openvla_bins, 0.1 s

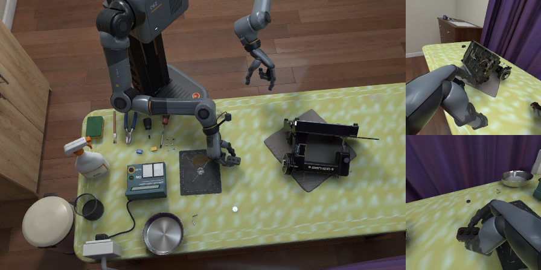R 110 96 1281, 67 48 56, -38 88 -30, 13, tips 15 25 123, 25 64 125, 6 45 63, -14 43 56. L 223 -202 1287, -19 90 38, -97 -22 4, 50, tips 17 -1 123, 28 -91 125, 6 -44 75, -13 -40 67. Camera 1994, -1 -43 -90

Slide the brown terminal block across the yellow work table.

130 128 138 130 128 130 1 128 128 128 128 128 128 128 128 128 128 128 128 128 128 128 128 128 128 132 128 128 128 128 128 128 128 128 128 128 128 128
